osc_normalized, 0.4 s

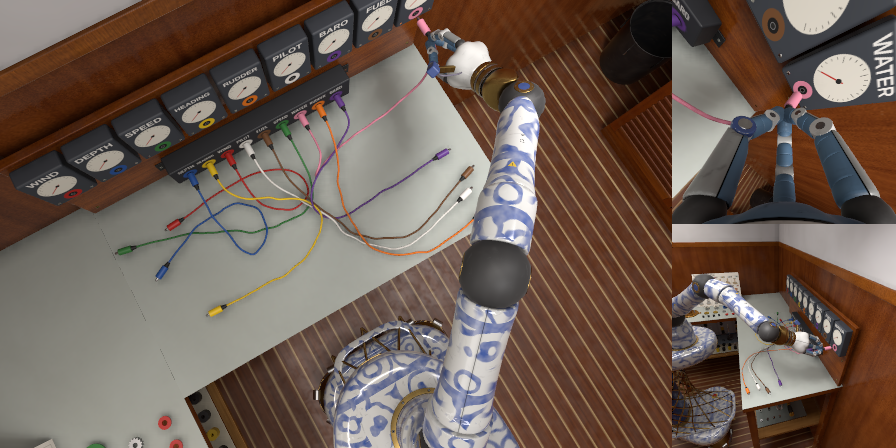R 711 -383 1081, 87 4 -50, 29 -85 45, 0, tips 0 -7 149, 4 3 148, -7 5 149. Base. Camera 342 50 2018, 16 -9 -98, -50 -87 0

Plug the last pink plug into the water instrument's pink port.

[0.030, -0.017, -0.008, -0.002, -0.005, 0.007, 1.00, 0.000, 0.000, 0.000, 0.000, 0.000, 0.000, 0.000, 0.000, 0.000, 0.000, 0.000, 0.000]
